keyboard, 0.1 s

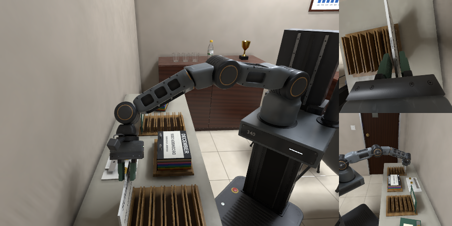R -131 440 433, 2 80 -60, -100 -1 -4, 22. Base. Camera 569, 0 46 89, 100 1 0

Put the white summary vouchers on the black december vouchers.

> x22
